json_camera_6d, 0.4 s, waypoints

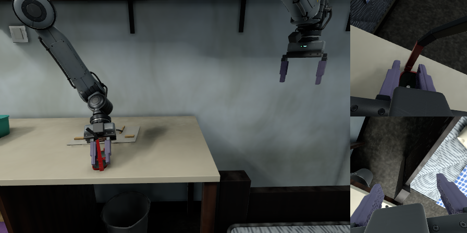R 433 -128 618, 1 96 29, 70 20 -69, 94. L -235 141 564, 19 87 -45, -96 9 -25, 30. Base. Camera 323, -1 -96 -29
{"right": {"position": [0.433, -0.128, 0.618], "rotation": [0.715, -0.211, 0.667, 0.699, 0.200, -0.686], "gripper": 0.094}, "left": {"position": [-0.235, 0.141, 0.564], "rotation": [0.177, -0.478, -0.860, -0.965, 0.088, -0.247], "gripper": 0.030}, "base": [0.000, 0.000, 0.000]}

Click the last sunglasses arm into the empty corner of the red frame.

{"right": {"position": [0.433, -0.128, 0.618], "rotation": [0.715, -0.211, 0.667, 0.699, 0.200, -0.686], "gripper": 0.094}, "left": {"position": [-0.240, 0.119, 0.577], "rotation": [0.194, -0.476, -0.858, -0.963, 0.075, -0.259], "gripper": 0.030}, "base": [0.000, 0.000, 0.000]}
